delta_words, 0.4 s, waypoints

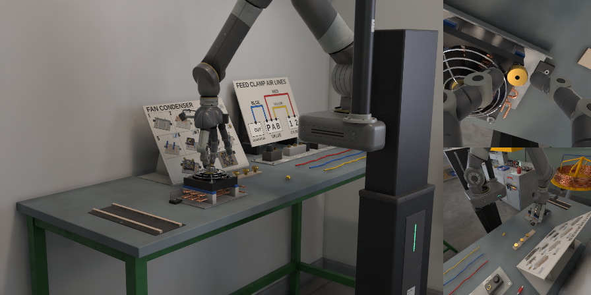R -40 357 1699, 0 100 0, 33 0 94, 29, tips 0 -27 176, 30 118 163, 0 25 179, -30 116 164. Base. Camera 466, 0 18 98, 100 0 0

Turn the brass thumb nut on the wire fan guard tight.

R away 1 ccw 49 close 1t500500500i500507495m500500500r500509493 B500500500
